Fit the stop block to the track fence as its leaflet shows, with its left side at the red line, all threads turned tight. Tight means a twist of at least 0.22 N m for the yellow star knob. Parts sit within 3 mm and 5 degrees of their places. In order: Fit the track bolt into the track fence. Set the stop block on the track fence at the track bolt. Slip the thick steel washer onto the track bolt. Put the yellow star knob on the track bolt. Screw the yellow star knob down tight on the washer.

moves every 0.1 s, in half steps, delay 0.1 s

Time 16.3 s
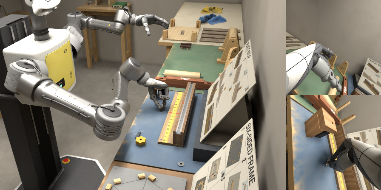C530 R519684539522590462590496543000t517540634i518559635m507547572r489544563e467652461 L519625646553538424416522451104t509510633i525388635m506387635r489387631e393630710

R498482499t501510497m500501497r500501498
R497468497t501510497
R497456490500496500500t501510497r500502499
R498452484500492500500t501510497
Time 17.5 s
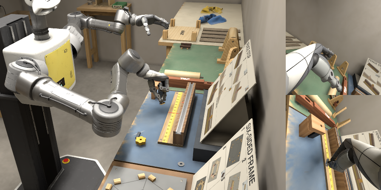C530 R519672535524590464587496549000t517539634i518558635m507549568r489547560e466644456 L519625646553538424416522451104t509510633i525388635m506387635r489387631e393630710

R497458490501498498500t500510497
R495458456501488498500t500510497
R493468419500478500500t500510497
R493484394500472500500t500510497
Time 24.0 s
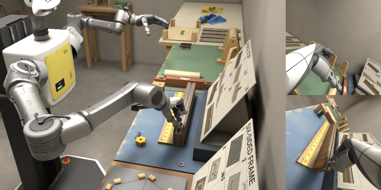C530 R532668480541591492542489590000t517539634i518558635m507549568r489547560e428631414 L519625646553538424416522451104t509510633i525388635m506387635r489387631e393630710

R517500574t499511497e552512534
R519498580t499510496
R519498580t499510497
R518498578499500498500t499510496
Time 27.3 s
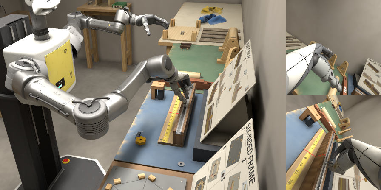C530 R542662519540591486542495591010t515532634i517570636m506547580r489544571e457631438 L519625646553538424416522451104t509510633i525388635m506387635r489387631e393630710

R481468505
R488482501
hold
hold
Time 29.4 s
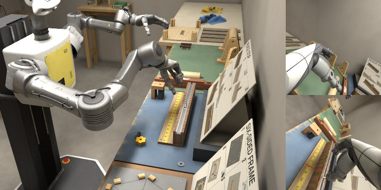C530 R532655534540591486538497593076t511505634i526598636m507597635r489544571e460627442 L519625646553538424416522451104t509510633i525388635m506387635r489387631e393630710

R450498584500492500500i500499500
R450498586500492500500t500507500i500498500m500497500r500500499
R450500586498490501500t500501500m500499500r500500501
R452502583498490501500t500502500m500498500
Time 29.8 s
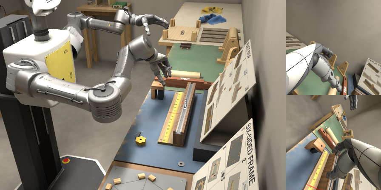C530 R521655553541591488532498595070t512509634i525596636m506594635r489544570e466627452 L519625646553538424416522451104t509510633i525388635m506387635r489387631e393630710

R454510576499492502500t500498500i500498500m500501500r500500501
R462520566501494502500
R473526546500496500500i500499500
R480526528500496500500
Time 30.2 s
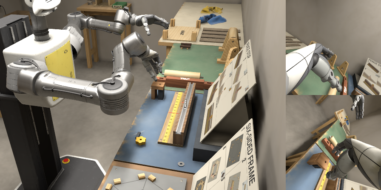C530 R513659569540591489527500596070t512508634i525595636m506595635r489544572e472627464 L519625646553538424416522451104t509510633i525388635m506387635r489387631e393630710

R489516511
hold
hold
hold
hold
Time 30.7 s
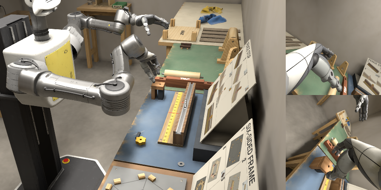C530 R511662572540591489525500597071t512508634i525595636m506595635r489544572e473630467 L519625646553538424416522451104t509510633i525388635m506387635r489387631e393630710

R499512498
R501526496
R501534496
R499536498
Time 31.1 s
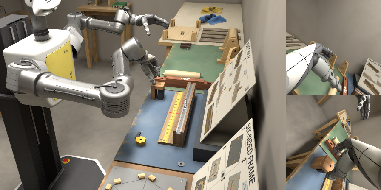C530 R512666571540591489526500597071t512508634i525595636m506595635r489544572e473632466 L519625646553538424416522451104t509510633i525388635m506387635r489387631e393630710

R498532499
R498526499
R496516499
hold
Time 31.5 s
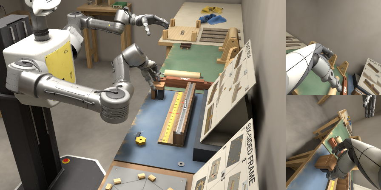C530 R512672571540591489526500597071t512508634i525595636m506595635r489544572e472638466 L519625646553538424416522451104t509510633i525388635m506387635r489387631e393630710

hold
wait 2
R498498501499502498500t500503500i500497500m500497500
Rt501504500i500496500m500495500
R498498501502500499500t501504500i500496500m500495500
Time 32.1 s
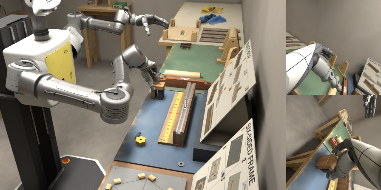C530 R512673571541591489526500597070t512508634i525594636m506594635r489544572e472638466 L519625646553538424416522451104t509510633i525388635m506387635r489387631e393630710

Rt501504500i500496500m500495500
Rt501504500i500496500m500495500
Rt501504500i500495500m500495500
Rt501504500i500495500m500495500
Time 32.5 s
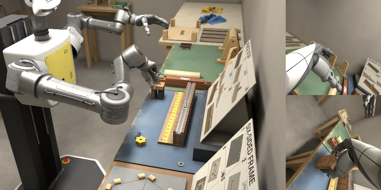C530 R512673571541591490526499597058t512513634i525588636m506587635r489544572e472639466 L519625646553538424416522451104t509510633i525388635m506387635r489387631e393630710

Rt501504500i500495500m500495500
Rt501504500i500495500m500495500
Rt501504500i500495500m500495500
Rt500499500i500494500m501500500
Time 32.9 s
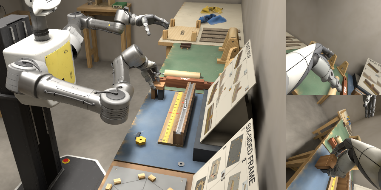C530 R512673571541591490526499597048t513517634i525582636m506582636r489544572e472639466 L519625646553538424416522451104t509510633i525388635m506387635r489387631e393630710

Rt500507499i500497499m500497499r500500499
Rt501517498i499494499m500493498r500500497
Rt502524495i499492498m500490497r500500497
Rt502522496i499491498r500500497
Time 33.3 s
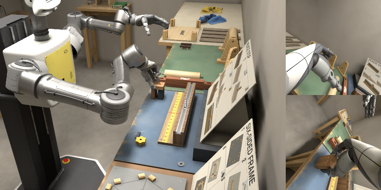C530 R512673571541591490526499597046t513518634i526580635m507580635r489544570e472639466 L519625646553538424416522451104t509510633i525388635m506387635r489387631e393630710

Rt502523496i499488498m499488497r500500497
Rt502522496r500500497
Rt502522496r500500497
Rt502523496r500501497
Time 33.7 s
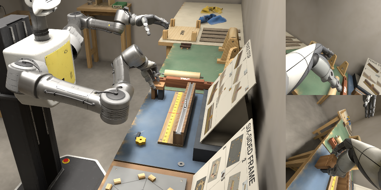C530 R512673572541591490526499597044t513519634i526580636m506580635r489544566e472639466 L519625646553538424416522451104t509510633i525388635m506387635r489387631e393630710

Rt502523496r500501497
Rt502523495r500501497
R498496499t501523495
R498480499t501523495r500501498
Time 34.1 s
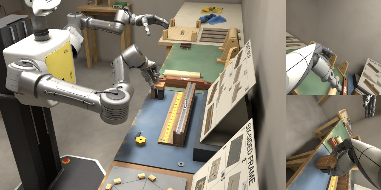C530 R512673572541591490526499597044t513519634i525580636m506580635r489545562e472639466 L519625646553538424416522451104t509510633i525388635m506387635r489387631e393630710

R498462499t501523495
R498446499t501523495r500501499
R498436494t501523495
R505434474t501523495m500488497
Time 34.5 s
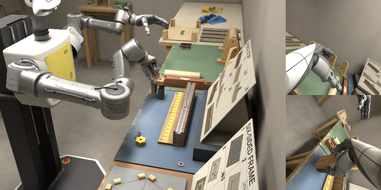C530 R512664571541591490526499597044t513519634i526580636m506580635r489546560e473634466 L519625646553538424416522451104t509510633i525388635m506387635r489387631e393630710

R513444449t501523495
R521468422t501523495
R526490402t501523495
R528500395t501523495e459492422
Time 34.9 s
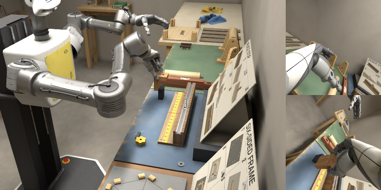C530 R516655559541591490526499597044t513519634i526580636m507580636r489546560e470626458 L519625646553538424415522451104t509510633i525388635m506387635r489387631e393630710

R528500395t501523495e456494427
R529502397t501523495e455496433
R529502399t501523495
R530502411t501523495
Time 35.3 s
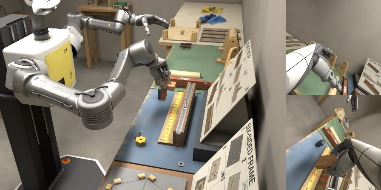C530 R522656536541591490526499597044t513519634i526580636m507580636r489546560e460626441 L519625646553538424416522451104t509510633i525388635m506387635r489387631e393630710

R529502430t501523495
R533506452t501523495
R537508469498500499500t501523495
R537510482t501523495
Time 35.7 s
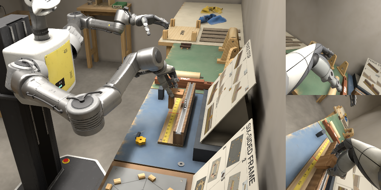C530 R530657523541591490526499597044t513519634i526580636m507580636r489546560e454626434 L519625646553538424416522451104t509510633i525388635m506387635r489387631e393630710

R532508487t501523495
R519502493t501523495
Rt501523495
Rt501523495
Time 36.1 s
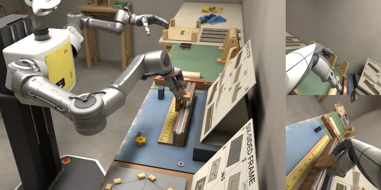C530 R536659521541591489526500597044t513519634i526580636m507580636r489546560e455626435 L519625646553538424416522451104t509510633i525388635m506387635r489387631e393630710

R496498499t501523495
Rt501523495
Rt501523495
Rt501523495
Rt501523495
Rt501523495
Rt501523495i499489498
Rt500523495
R500502500t500523495
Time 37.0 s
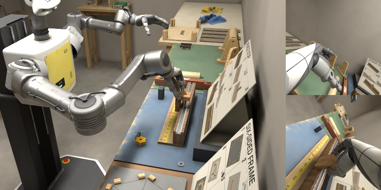C530 R536659521541590489526500597044t513519634i526580636m507580636r489546560e455626435 L519625646553538424416522451104t509510633i525388635m506387635r489387631e393630710

R502504499502500499500t500523495
R500508500t500523495
R498508501t500523495
R498510501t500523495
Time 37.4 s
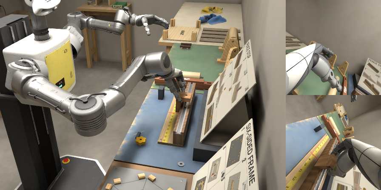C530 R536660521541591490526499597044t513519634i526580636m507580636r489546560e455627436 L519625646553538424416522451104t509510633i525388635m506387635r489387631e393630710

R498510499t500523495
R498510499t500523495
R498508499t500523495
R498508499t500523495
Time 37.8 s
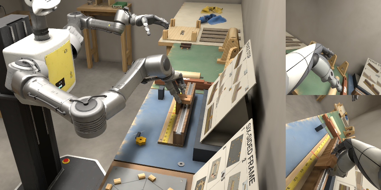C530 R537663521541591490526499597044t513519634i526580636m507580636r489546560e455629436 L519625646553538424416522451104t509510633i525388635m506387635r489387631e393630710

R498508499t500523495
R498510499t500523495
R498510499t500523495
R498510499t500523495
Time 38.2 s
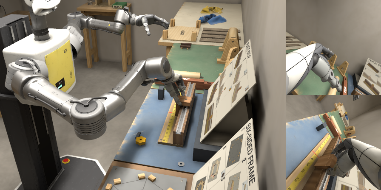C530 R537665521541590490526499597044t513519634i526580636m507580636r489546560e455631436 L519625646553538424416522451104t509510633i525388635m506387635r489387631e393630710

R498510499t500523495
R498510499t500523495
R498508499t500523495
R498508499t500523495
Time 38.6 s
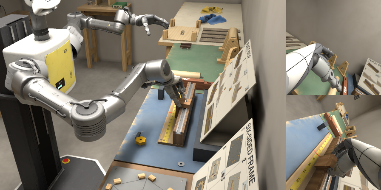C530 R536668521541591490526499597044t513519634i526580636m507580636r489546560e455632436 L519625646553538424416522451104t509510633i525388635m506387635r489387631e393630710

R498508499t500523495
Rt500523495
Rt500523495
Rt500523495
Rt500523495
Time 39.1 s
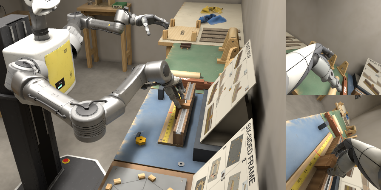C530 R536669521541590489526499597044t513519634i526580636m507580636r489546560e455633436 L519625646553538424416522451104t509510633i525388635m506387635r489387631e393630710

R498498499t500523495
Rt500523495
Rt500523495
Rt500523495
Rt500517497i499492499m500491498
Rt500506499i500497499m500497499
Rt500499500i500501500m499500500
Rm500501500
Ri500501500
Rt500499500i500501500m500501500
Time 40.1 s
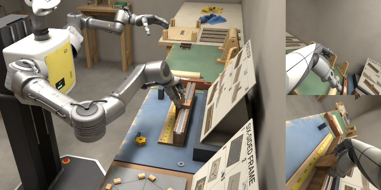C530 R536669521541590490526499597048t513517634i526582636m507582636r489546560e455633436 L519625646553538424416522451104t509510633i525388635m506387635r489387631e393630710

Rt500497500i500503500m500503500
Rt499494500i500506500m500508500r500499503
Rt498490500i500509500m500509500r500498506
Rt499491499m500507499r500497507
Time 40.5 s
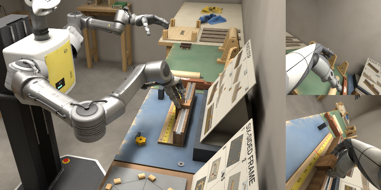C530 R536669521541590490526499597057t512513634i526586636m507587636r489545562e455633435 L519625646553538424416522451104t509510633i525388635m506387635r489387631e393630710

Rt499496499m500503499r500499506
Rt500501500r500500505
Rt500503500
Rr500500502
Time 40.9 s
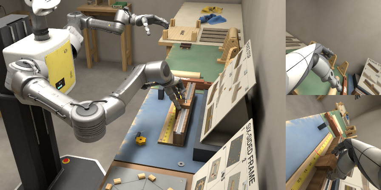C530 R536669521541590490526499597068t512508634i526592636m507592635r489544570e455633435 L519625646553538424416522451104t509510633i525388635m506387635r489387631e393630710

R498496499
R498484499
R498470499
R492458502
R486452504
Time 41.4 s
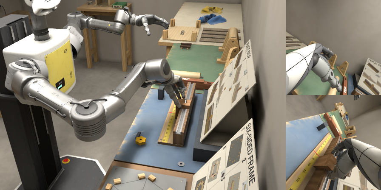C530 R536666521541590490526499597066t512510634i526592636m507592635r489544571e455631435 L519625646553538424416522451104t509510633i525388635m506387635r489387631e393630710

R482458503
R482468503
R486484502
hold
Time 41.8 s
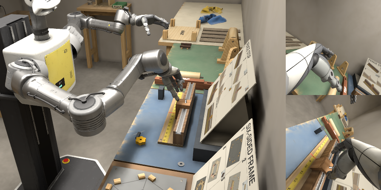C530 R533658522542590490526499597066t512510634i526592636m507592635r489544571e455627435 L519625646553538424416522451104t509510633i525388635m506387635r489387631e393630710

hold
hold
Ri499501500m500499500
Rt499496501i497506501m499488497
Rt498488501i494513500m498465478
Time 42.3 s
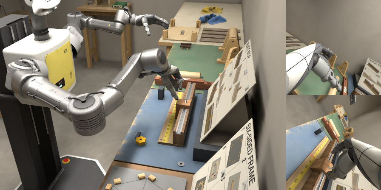C530 R533657522541590490526499597066t512509634i525592636m507591635r489544571e454626435 L519625646553538424416522451104t509510633i525388635m506387635r489387631e393630710

Rt497484500i493516499m499459458
Rt498486498i494513498m501473454
hold
Rm501499489
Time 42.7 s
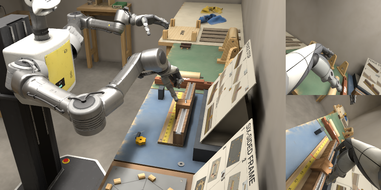C530 R533657522541590490526499597071t509492633i517611635m506548588r489544571e454626435 L519625646553538424416522451104t509510633i525388635m506387635r489387631e393630710

Rm501500496
Rt500499500
R496496486502502499500t501507501i500497501
R497490464503506503500t502511501i500493501
R496490437506512509500t502513501i500491501
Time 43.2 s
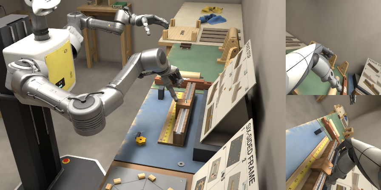C530 R533657521541591490526499596071t509492633i517611635m507547581r489544571e454626434 L519625646553538424416522451104t509510633i525388635m506387635r489387631e393630710

R494492413511516511500t502511500i500490500
R491494397512520513500t502510496i500491499
R492496390512520513500t502510493i499490497
R494498390512520515500t502510490i499490493
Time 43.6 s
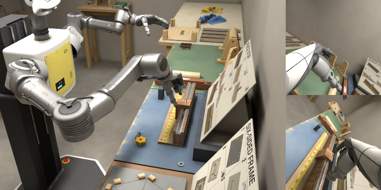C530 R532655504533594492537495593048t512508633i517598635m507547581r489544571e445625425 L519625646553538424415522451104t509510633i525388635m506387635r489387631e393630710

R493498388512522515500t502509492i500490491e450490466
R493498388512522513500t502510495i501491491e452490467
R493498388512520513500i501491495e454494473
R493502388512520515500i500496498e459494478
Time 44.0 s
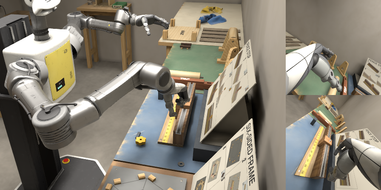C530 R530655480522597497552491585028t515521623i517583625m507547581r489544571e433624417 L519625646553538424416522451104t509510633i525388635m506387635r489387631e393630710

R492508390512520515500t500502500i500496500
R493528403511518511500t498493504i500498500
R494560423509516510500t499499502i501493498m500500498r500500498
R495584443504512509500t500498499i500498500m499500500r500500501
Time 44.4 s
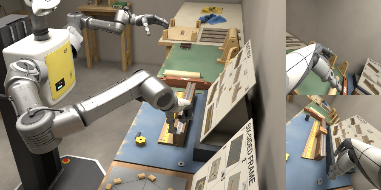C530 R529658458512599504565489575023t515523623i517577624m507547581r489544571e425625412 L519625646553538424416522451104t509510633i525388635m506387635r489387631e393630710

R496590462503506505500t501501498r500500501
R497580474502504501500t500501498m500500501
R497560482501504502500e498520501
R496536491t501506499i501495499m500500499r500500499e498508501
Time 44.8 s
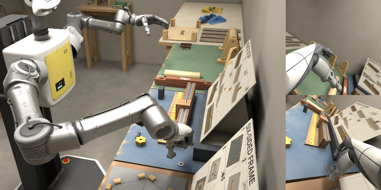C530 R528677448508599508570489571023t515522622i517575623m506547580r489544572e422633411 L519625646553538424415522451104t509510633i525388635m506387635r489387631e393630710

R497512497t500501500i500501500m500499500r500500499
R498502499t500501500i500499500m500499500
Rt500500501i499502500m500500501r500500501
Rt500501500i500501500
